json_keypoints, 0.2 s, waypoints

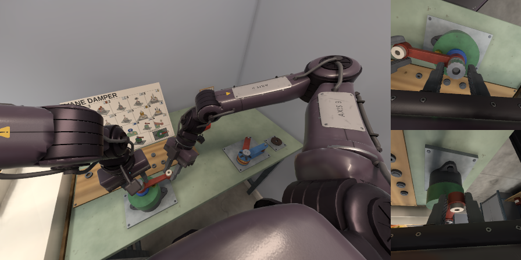R 357 -46 124, -22 58 -79, -93 -36 0, 29. L 351 57 157, -1 0 -100, -19 98 0, 39. Base. Camera 127 -36 572, 62 -30 -72, -44 -90 0
{"right": {"points": [383.3, -115.0, 218.3, 379.7, -37.2, 123.8, 333.5, -54.7, 124.0]}, "left": {"points": [352.0, 57.3, 276.9, 345.6, 86.4, 157.0, 357.0, 28.6, 156.8]}, "base": [0.0, 0.0, 0.000]}

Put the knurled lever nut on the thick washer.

{"right": {"points": [383.5, -114.8, 218.3, 380.0, -36.9, 123.8, 333.8, -54.5, 124.0]}, "left": {"points": [352.4, 57.0, 276.4, 336.5, 82.4, 156.5, 366.6, 31.7, 156.3]}, "base": [0.1, -0.1, 0.000]}
